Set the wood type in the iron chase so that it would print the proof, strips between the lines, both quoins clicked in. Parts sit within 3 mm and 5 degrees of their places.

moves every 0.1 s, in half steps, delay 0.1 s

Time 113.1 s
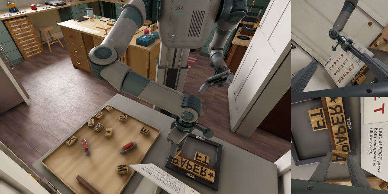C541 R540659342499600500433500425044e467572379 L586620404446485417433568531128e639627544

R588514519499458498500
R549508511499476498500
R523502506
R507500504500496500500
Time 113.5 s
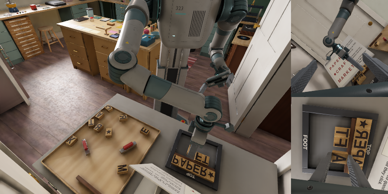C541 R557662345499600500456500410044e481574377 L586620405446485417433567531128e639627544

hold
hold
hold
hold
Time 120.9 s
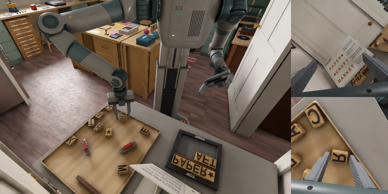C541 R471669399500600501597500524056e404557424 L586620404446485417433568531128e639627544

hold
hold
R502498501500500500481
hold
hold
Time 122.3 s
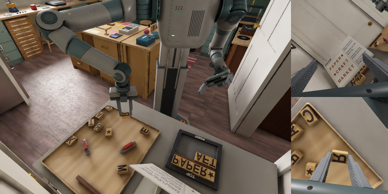C541 R478659395500600500600500506044e406554420 L586620405446485417433568531128e639627544

R640484417500600500500e613524379
R643492416498604499500e616530390
R643496416498604499500e619534401
R642498418498606499500e623534411
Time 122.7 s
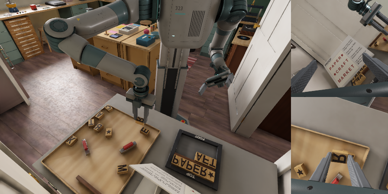C541 R499655381499600501588501453044e423557400 L586620404446485417433568531128e639627544

R643500416498606499500
R643502416496606499500
R643510416496604499500
R643516416496604499500
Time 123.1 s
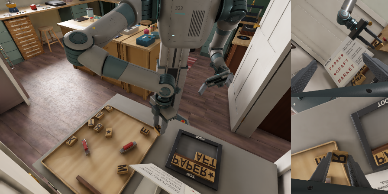C541 R522656367499600501546502411044e444563386 L586620404446485417433568531128e639627544

R640522417498602499500
R633524420498600499500
R616522430496588499500
R592518444496570499500
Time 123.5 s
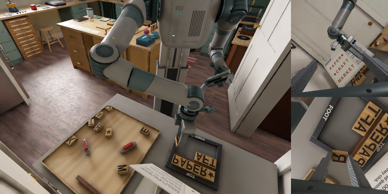C541 R545659354499600502490502401044e468570378 L586620404446485417433568531128e639627544

R560512462496546499500
hold
R508500492498510499500
hold
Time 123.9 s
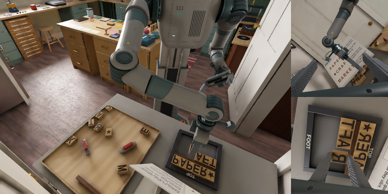C541 R558662346500600501459501409044e482574377 L586620404446485417433567531128e639627544

hold
hold
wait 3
R495500503
hold
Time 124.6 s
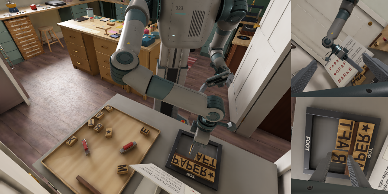C541 R558662346500600501458501409044e482574377 L586620405446485417433568531128e639627544

hold
hold
hold
R498516499498502499500e506504500
R498534499
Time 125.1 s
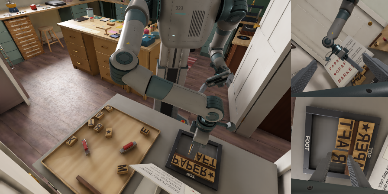C541 R558662346500600501458501409044e481574377 L586620405446485417433568531128e639627544

R498542499
R498536499
R502522494498500499500
R503512490
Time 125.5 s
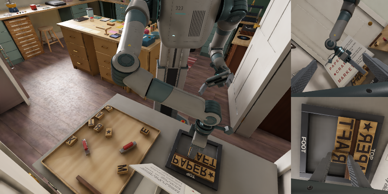C541 R558668346500600500457500410044e482577377 L586620404446485417433568531128e639627544

R503504490
hold
hold
hold
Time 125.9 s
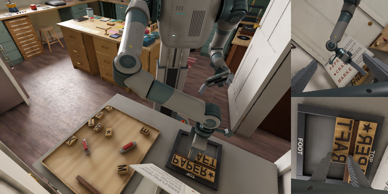C541 R558669344500600500457500410044e484578378 L586620405446485417433568531128e639627544

R500498500498500499510
R499498502498500499505
hold
R498496501
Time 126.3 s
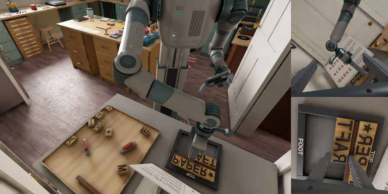C541 R558669344500600499457500410049e484578378 L586620405446485417433568531128e639627544

R498490501500500500500
R499484502
R499474502
R497468505500502500500
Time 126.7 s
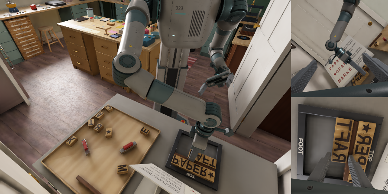C541 R558668344500600499457499410049e483577377 L586620405446485417433568531128e639627544

R482456514500508500500
R462448527500518500500
R429448547500534500500
R399454568500548500500
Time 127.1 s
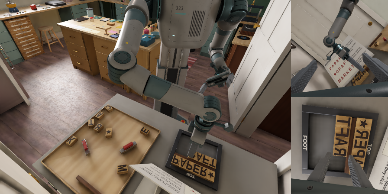C541 R555661346500600499452499412049e479574377 L586620404446485417433567531128e639627544

R374468584500558500500
R363480594501564498500
R358492599502568499500
R358496599502570499500
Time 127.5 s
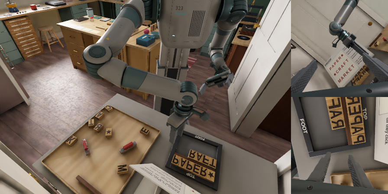C541 R535656359500600498427499432049e458572382 L586620405446485417433568531128e639627544

R358498599502570501500e360500583
R356500598502570501500e361496593
R356500598502568501500e367492603
R357500601502568501500
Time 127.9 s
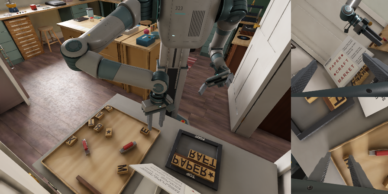C541 R512656374500600498406500465049e434572395 L586620405446485417433568531128e639627544

R358500599502568501500
R360500599502568501500
R358504599502570501500
R360508599502568501500e399464653
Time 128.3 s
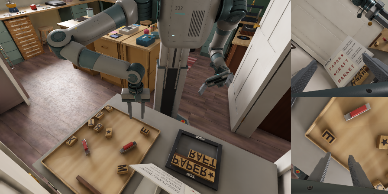C541 R488656390500600499400501504049e413571415 L586620405446485417433568531128e639627544

R360516597502568501500e410458658
R362524598500568500500e422448661
R365530594500566500500
R372530590500562500500
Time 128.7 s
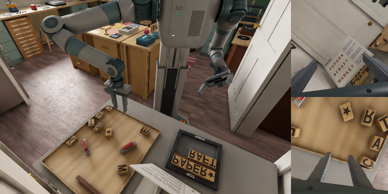C541 R465660406501600499409501542049e396564441 L586620405446485417433568531128e639627544

R395524574502550501500
R423518554501538502500
R456510532499522502500
hold
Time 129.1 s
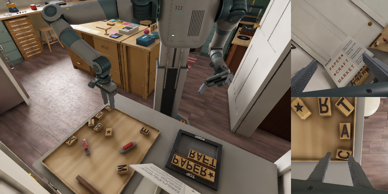C541 R448664417500600500424501565049e390556462 L586620405446485417433568531128e639627544

R492500506500504500500
R499498502
hold
hold
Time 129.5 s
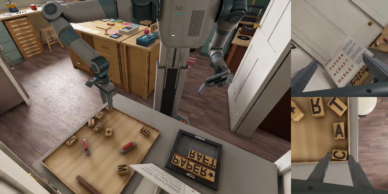C541 R446664418500600500426501567049e389555465 L586620405446485417433568531128e639627544

R502504501499500502507
R501510498501500502500
R500524500
R500532500
R501528502
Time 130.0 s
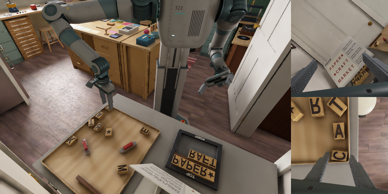C541 R446666418499600500426500567056e389556463 L586620405446485417433568531128e639627544

hold
hold
hold
R502498501
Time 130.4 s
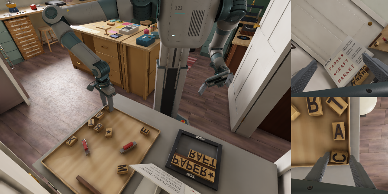C541 R446670418499600500426499567056e390558462 L586620405446485417433568531128e639627544

hold
hold
hold
R504498499
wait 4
